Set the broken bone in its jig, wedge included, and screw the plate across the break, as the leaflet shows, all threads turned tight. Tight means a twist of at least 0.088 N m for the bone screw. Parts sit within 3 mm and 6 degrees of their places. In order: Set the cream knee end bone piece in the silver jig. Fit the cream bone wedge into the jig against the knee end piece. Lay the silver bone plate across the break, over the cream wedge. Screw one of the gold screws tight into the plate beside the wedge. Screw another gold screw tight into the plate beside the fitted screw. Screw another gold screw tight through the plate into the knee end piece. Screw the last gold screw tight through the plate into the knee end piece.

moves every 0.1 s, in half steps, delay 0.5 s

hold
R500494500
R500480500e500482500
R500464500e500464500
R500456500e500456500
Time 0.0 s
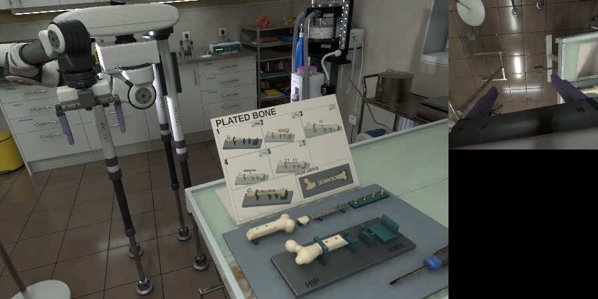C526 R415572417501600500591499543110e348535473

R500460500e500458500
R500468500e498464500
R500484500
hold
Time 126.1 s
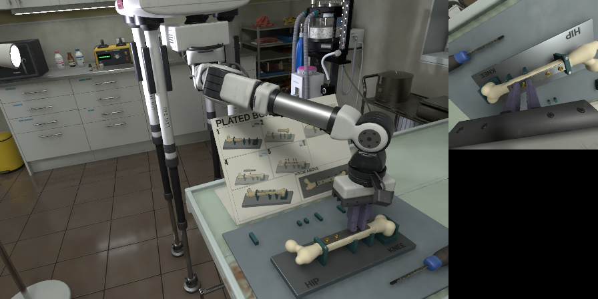C526 R564621377499600501407500464013e495549434

R500500500502388500500
R500500500502388500500
R500500500500386500500
R500500500500386500500
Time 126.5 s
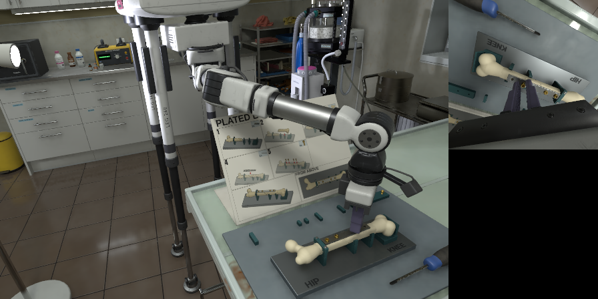C526 R564621378499600501455501411013e495551433

R500500500502388500500
R500500500502388500500
R500500500500386500500
R500500500500386500500
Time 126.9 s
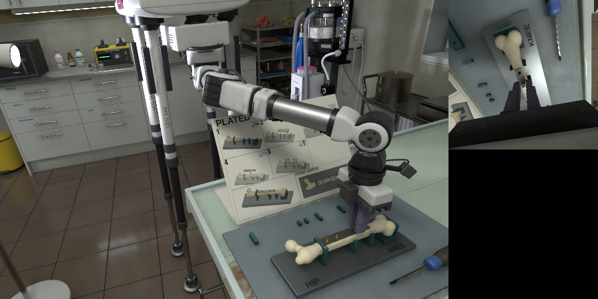C526 R564621377499600501546501411013e494553433

R500500500500388500500
R500500500502396500500
R500500500502434500500
R502500500500474500500
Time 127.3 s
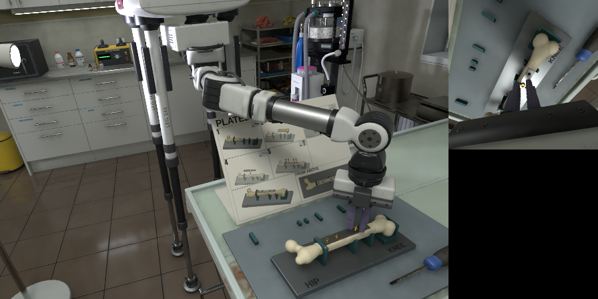C526 R564621377500600501593501464013e494554433

hold
R500500500
hold
hold
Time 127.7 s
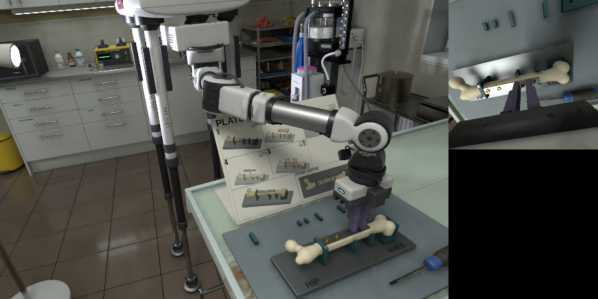C526 R564621377500600501590500544013e493555433

R498498498500500500487
hold
hold
hold
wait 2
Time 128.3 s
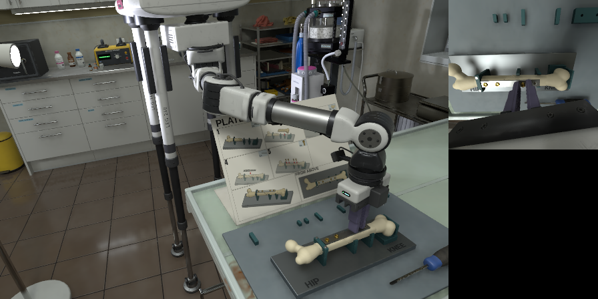C526 R564621377500600501584500554013e493556433

R500500500500508500500
R500500500500548500500e500490502
R500500500500588500500
R500500500500608500500
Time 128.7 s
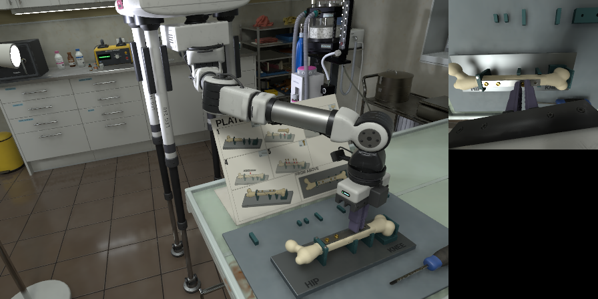C526 R564621377500600501584500554008e493555433

R500500500498612500500
R500500500498614500500
R500500500500614500500
R500500500500612500500
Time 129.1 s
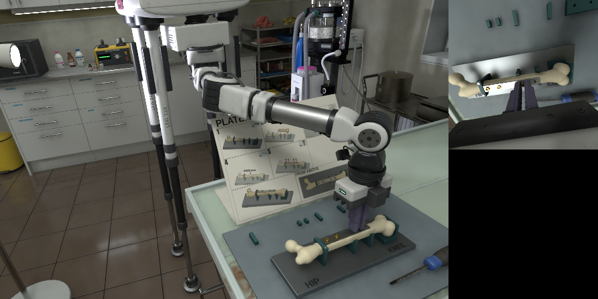C526 R564621377500600501595500532008e493555433

R500500500498612500500
R500500500498614500500
R500500500500614500500
R500500500500612500500
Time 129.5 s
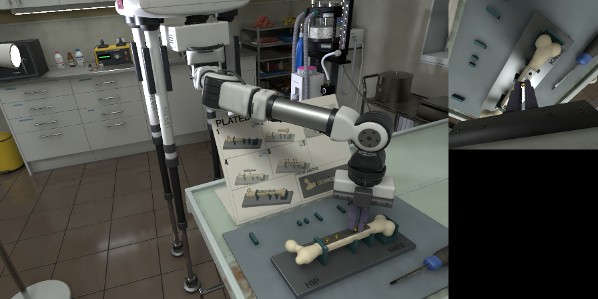C526 R563621377499600501588501452008e494553433

R500500500498612500500
R500500500498614500500
R500500500498614500500
R500500500498612500500
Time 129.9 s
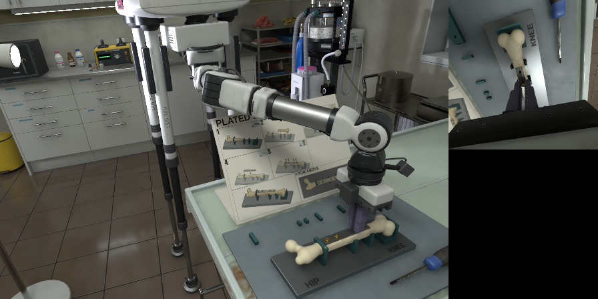C526 R563621377499600501523501403008e494552433

R500500498500612500500
R500500498500614502500
R500500498498614502500
R500500500498612500500e505480503
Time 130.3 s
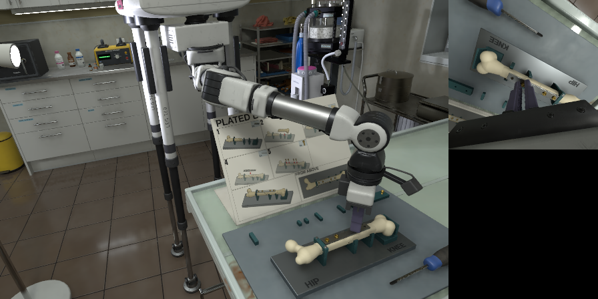C526 R564621377500600501443501418008e494551433

R498500498498612500500
R498500498500614502500
R498500500500614502500
R498500500498614502500
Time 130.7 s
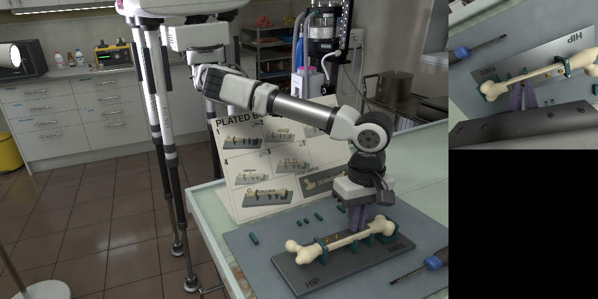C526 R564621377499600501400499498008e495549434

R498500500498612502500
R498500500500612500500
R498500498500606500510
R498500500500568502505
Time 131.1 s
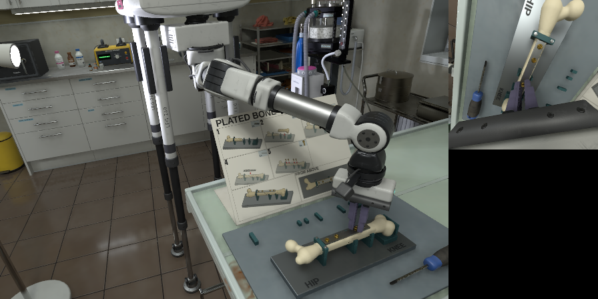C526 R564621377500600501424499565008e496546434

hold
R498500500
R498500500500492500500
R500500500500454500500
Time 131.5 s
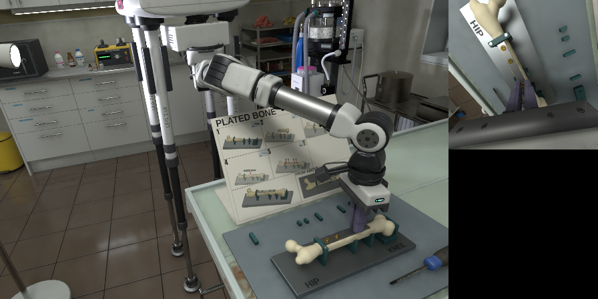C526 R564621377500600501506499600008e497543435

R502500500500412500500
R500500500500390500500
R500502500502386500500
R500500500502386500500
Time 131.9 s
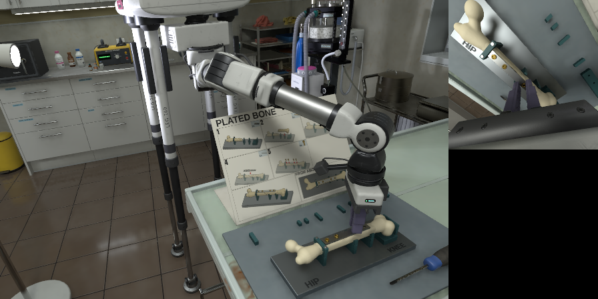C526 R563621377499600501517499599013e498543435

R500500500500388500500
R500500500500388500500
R502500500500386500500
R500500500502386500500
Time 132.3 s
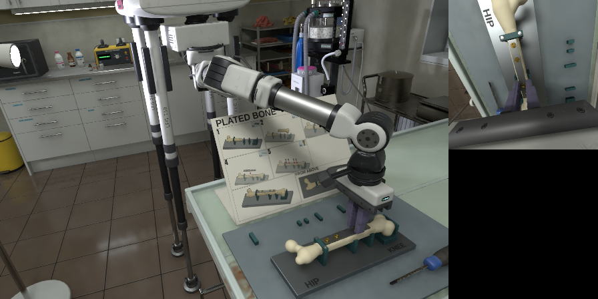C526 R563621377499600501445499584013e496545435

R500500500502388500500
R500500500500388500500
R500500500500388500500
R500500500502386500500
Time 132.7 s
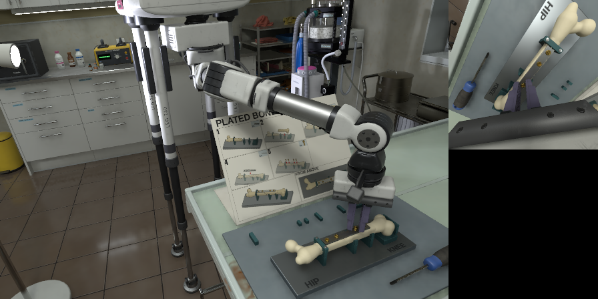C526 R563621377499600500401499515013e496548434

R500500500502386500500
R500500500500388498500
R500500500500388498500
R500500500500386500500
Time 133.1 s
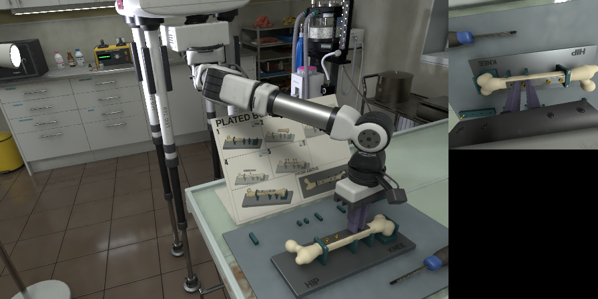C526 R563621377499600501416500445013e495549434

R502500500500386502500
R500500500502388502500
R500500500502388500500
R500500500502386500500
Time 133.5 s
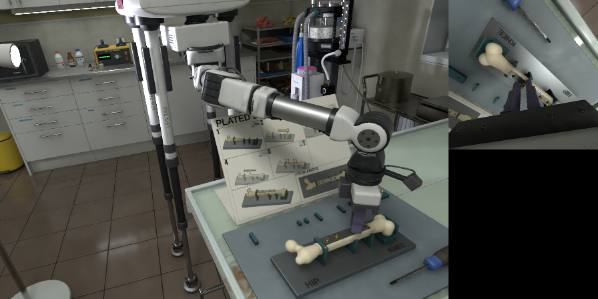C526 R563621377500600501484500401013e494551433

R500500500500386500500
R502500500500388500500
R500500500500388500500
R500500500502386500500
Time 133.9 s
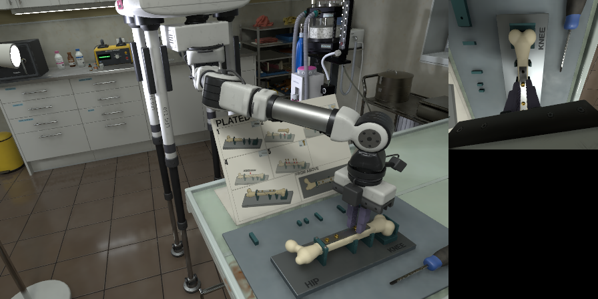C526 R563621377499600501563501422013e494553433

R500500500502394500500
R500500500500434500500
R500500500500476500500
hold
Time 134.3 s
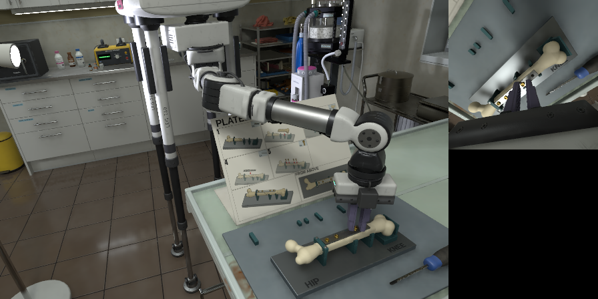C526 R564621377499600500600501495013e493554433

hold
R500500500500500500487
hold
hold
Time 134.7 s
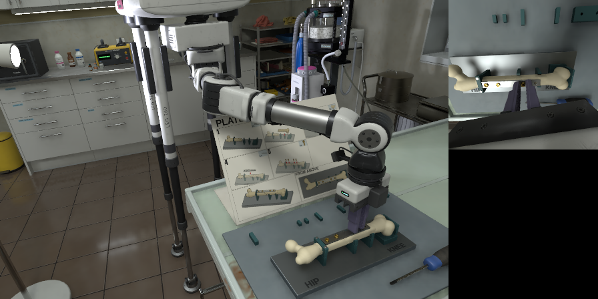C526 R563621377500600501585500553013e493556433

hold
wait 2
R500500500500508500500
R500500500500548500500
R500500500498588500500
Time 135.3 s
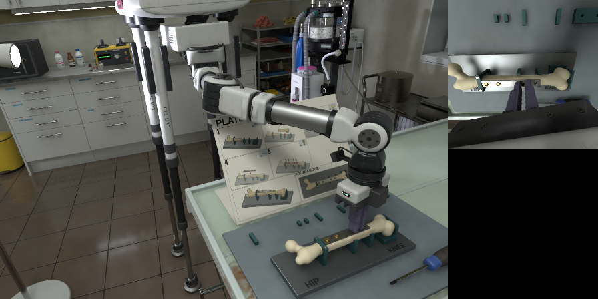C526 R564621377500600501584500554007e493556433

R500502500498608500500e504488499
R500502500500612500500
R500502500500614500500
R500502500500614500500
